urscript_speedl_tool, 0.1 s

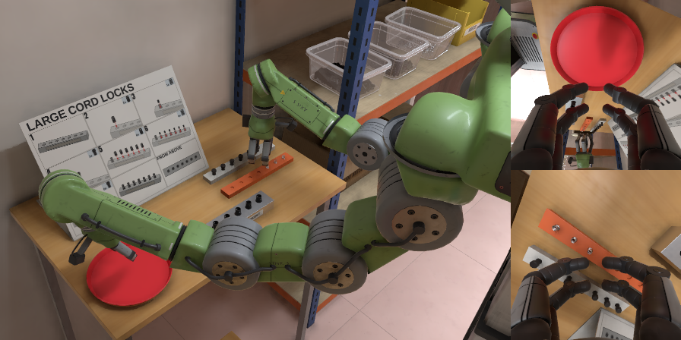R 53 892 1130, 0 100 -1, -15 -1 -99, 16, tips 18 -16 131, 18 16 131, -18 15 131, -18 -15 130. L -238 839 754, 24 89 39, -85 0 52, 21, tips 18 19 146, 18 -19 146, -18 -18 146, -18 19 147. Base. Camera 943, 3 64 77, 100 -4 0

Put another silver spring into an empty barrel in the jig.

speedl(in_tool([0.002, -0.015, 0.073, 0.00, 0.00, 0.00]), a=5) # right
rq_move(223) # right
set_thumb([0.000, 0.000, 0.000]) # right
set_index([0.000, 0.000, 0.000]) # right
set_middle([0.000, 0.000, 0.000]) # right
set_ring([0.000, 0.000, 0.000]) # right
speedl(in_tool([0.000, 0.000, 0.000, 0.00, 0.00, 0.00]), a=5) # left
rq_move(211) # left
set_thumb([0.000, 0.000, 0.000]) # left
set_index([0.000, 0.000, 0.000]) # left
set_middle([0.000, 0.000, 0.000]) # left
set_ring([0.000, 0.000, 0.000]) # left
set_base([0.000, 0.000, 0.00])
